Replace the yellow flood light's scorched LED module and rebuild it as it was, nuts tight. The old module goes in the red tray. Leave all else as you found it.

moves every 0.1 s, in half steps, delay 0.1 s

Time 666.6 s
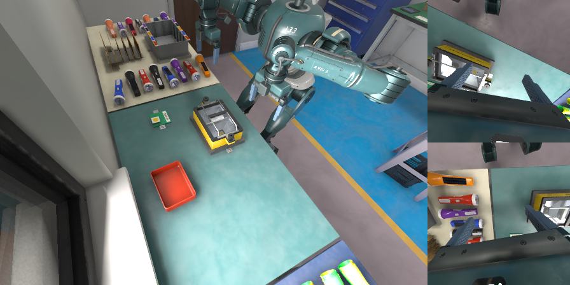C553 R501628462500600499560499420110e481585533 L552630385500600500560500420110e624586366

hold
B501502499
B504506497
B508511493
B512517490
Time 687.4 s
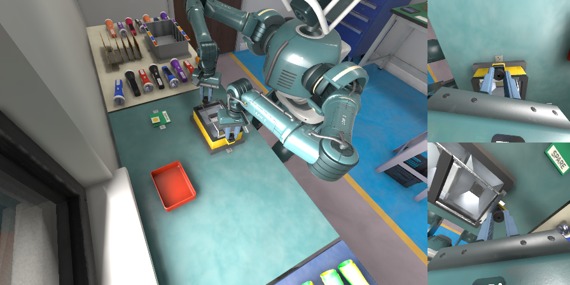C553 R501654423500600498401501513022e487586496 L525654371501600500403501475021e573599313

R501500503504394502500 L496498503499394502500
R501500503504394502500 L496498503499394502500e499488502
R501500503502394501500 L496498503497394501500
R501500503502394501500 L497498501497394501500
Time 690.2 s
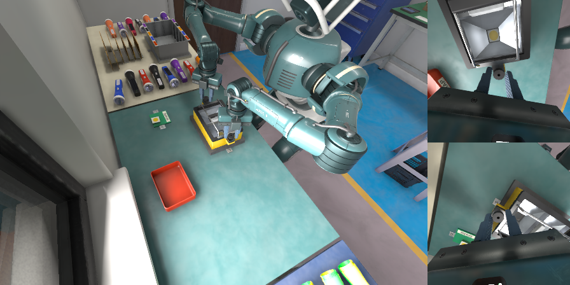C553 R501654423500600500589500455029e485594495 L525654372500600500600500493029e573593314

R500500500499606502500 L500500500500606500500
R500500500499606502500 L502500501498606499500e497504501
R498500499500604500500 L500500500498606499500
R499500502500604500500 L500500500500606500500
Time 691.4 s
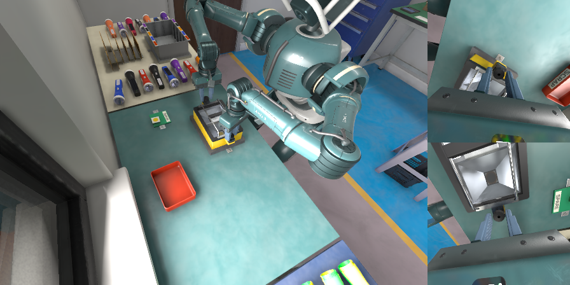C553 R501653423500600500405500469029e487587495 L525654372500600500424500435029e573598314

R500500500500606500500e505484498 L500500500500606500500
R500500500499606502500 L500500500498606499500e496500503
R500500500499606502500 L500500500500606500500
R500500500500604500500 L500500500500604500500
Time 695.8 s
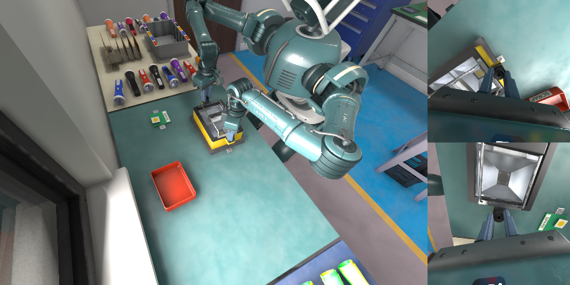C553 R501653423501600499441499419021e486589496 L525654371501600501477501403023e573597313

R499500502504394502500 L497498501497394501500
R500500500504396502500e498502495 L497498501497394501500
R500500500504396502500 L498498499497394501500
R500500500502394501500 L498498499497394501500e498486504
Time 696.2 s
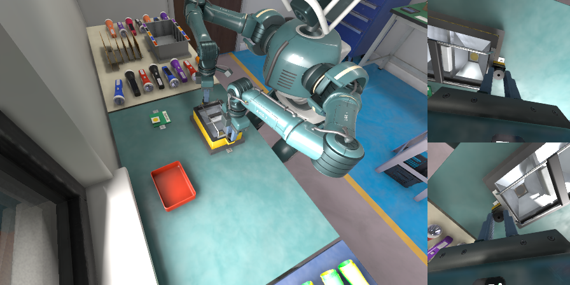C553 R501653423501600499515499401021e486592496 L525654372500600501552501415023e574595314

R500500500502394501500 L498498499498394499500
R500500500502394501500 L498498499498394499500
R501500498502394501500e498504495 L500500500499394502500e501488503
R500500500500396500500 L500500500499394502500
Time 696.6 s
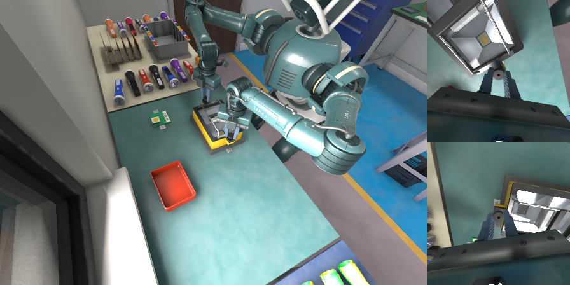C553 R501653423500600500581500441021e485594495 L525654372501600500597499477023e573593314

R501500498498402499500 L500500500502400501500
R501500498499438497500 L500500500502438501500
R501500498500478500500 L500500500500478500500
hold
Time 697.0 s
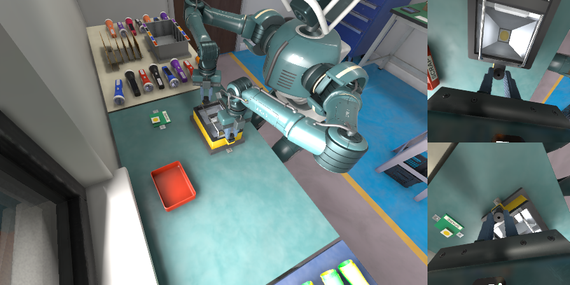C553 R501653423500600500600500502021e485596496 L525654372500600500591500541023e574592314

R503500499500500500500
L500500500500500500500
hold
hold
R501496498 L500496500
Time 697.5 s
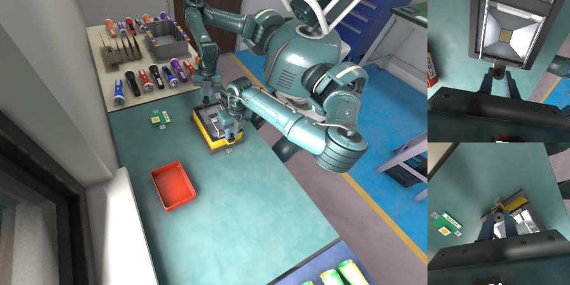C553 R501653423500600500600500504021e485596495 L525654372500600500590500543023e573591314

R501492498 L500492500
hold
hold
hold
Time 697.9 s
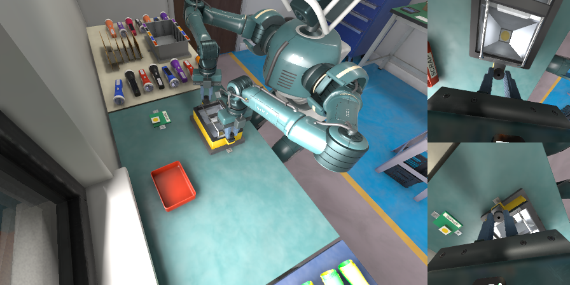C553 R501652423500600500600500503021e485595495 L525653372500600500590500543023e574591315

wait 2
R501480512500504500500 L503480490500504500500
R500462527500510500500e509478528 L506462474500506500500
R499468562500518500500e517482566 L511468439500502500500
R500488593500524500500 L516490410500496500500e570504469
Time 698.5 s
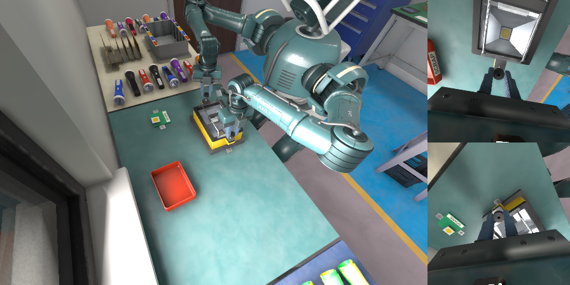C553 R501648425500600500600500500021e486593498 L525649369500600500591500541023e576590313

R497512607500526500500 L518514398500494500500
R499534604500526500500 L519534400
R499564581501522498500 L514564420
R500588555503514499500 L509586444498500499500
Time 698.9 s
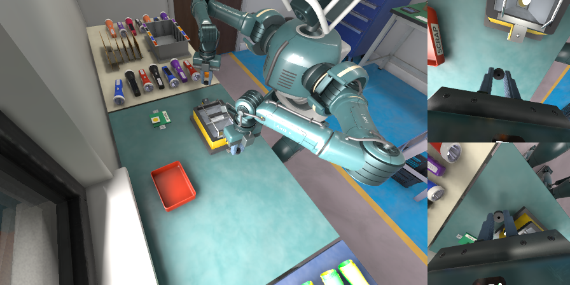C553 R501650446500600499598500481021e493596521 L529651349500600501590500543023e592594307

R499596530502508501500 L505594471
R498586513 L503586490e496526498
R498562504 L501562498
R500538500 L500536500
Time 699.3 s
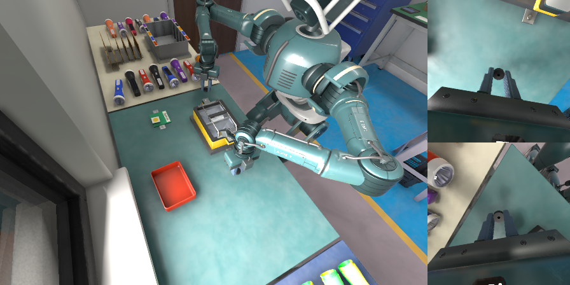C553 R501669454500600500597500474021e497605528 L530669341500600500590500543023e595601305

R500516500 L500516500
R500504500
hold
hold
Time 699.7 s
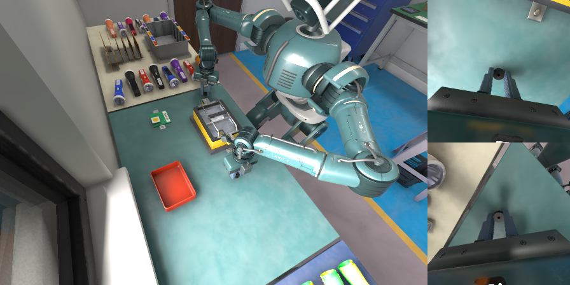C553 R501673454500600500597500474021e497607528 L530674341500600500590500543023e594603305

R500500500 L499500502
R500498500500500500514 L499498502500500500513
hold
hold
hold
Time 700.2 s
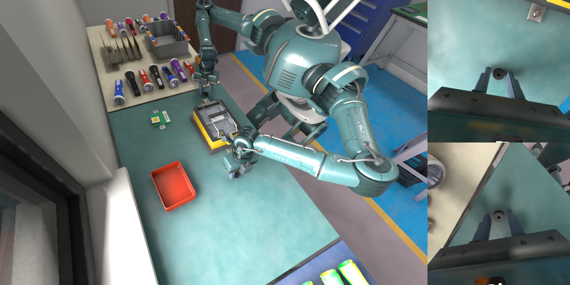C553 R501673454500600500597500474035e497607528 L530674341500600500590500543036e594603305

R500496500 L500496500
R500480500 L500478500
R500460500e503476504 L500454500
R496434503500502500500 L499424502500502500500
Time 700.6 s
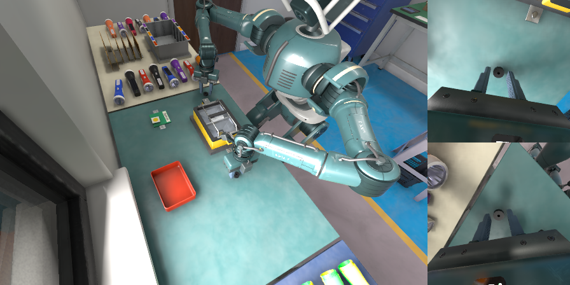C553 R501670454500600500597500474035e497606528 L530671341500600500590500543036e595602305

R490416506501506498493 L497404510500504500500
R482408514501512498500 L491400529500510500500
R474412521500516500500 L483410549501518498495
R475432519500516500500 L475438575501528498500e442460523
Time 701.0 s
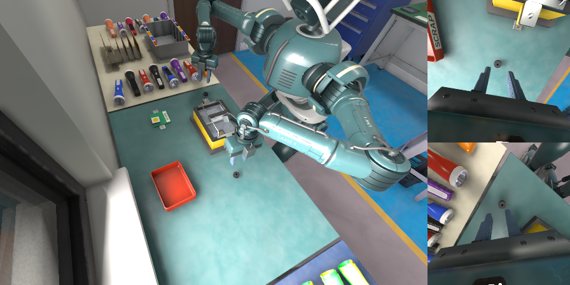C553 R498652456500600500595500468028e499600530 L529651345500600500593500538036e594595306

R480454515500518500500 L471466593500536500500
R489478508500546500500 L468486600500538500500
R496494503500580500500e504490502 L467494602500538500500
R500500500500594500500 L467498602500540500500
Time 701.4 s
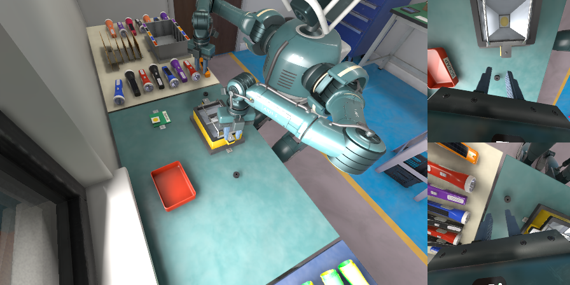C553 R495644459500600500583500444028e501598533 L523644365500600500599500513031e580589312

R500500500502590501500 L469500603500540500500
R500500500500558500500 L467500602502538501500e421492562
R500502500500522500500 L469500596502536501500e431488565
L476498577500530500500e447492555
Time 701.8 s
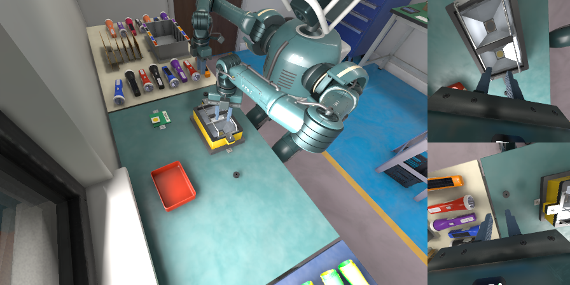C553 R495644459500600500543500410028e501596533 L516644387500600500599499483031e561587324

R500500500 L483498554500528500500
L492500527502556501500
L497502507502590501500
L500502500500606500500
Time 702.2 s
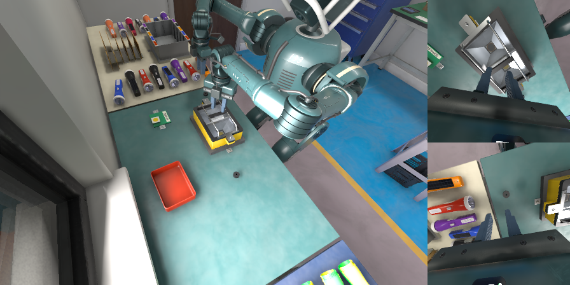C553 R495644459500600500543500410028e501596533 L513643397500600500586500450031e553587333

L500500500500602500500
L500500500500566500500
hold
L500500500500504500500
